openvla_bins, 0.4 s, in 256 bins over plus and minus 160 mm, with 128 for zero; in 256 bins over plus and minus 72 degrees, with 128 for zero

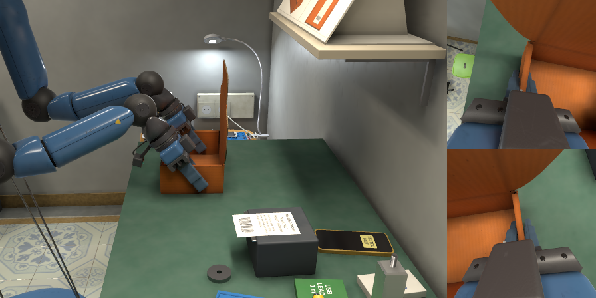R -54 80 1109, 60 75 27, 5 31 -95, 17. L -66 -9 1318, 58 73 36, 6 40 -92, 14. Base. Camera 542, 1 -92 -40

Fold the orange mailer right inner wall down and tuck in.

129 115 122 130 127 130 37 130 122 127 128 127 131 27 128 128 128
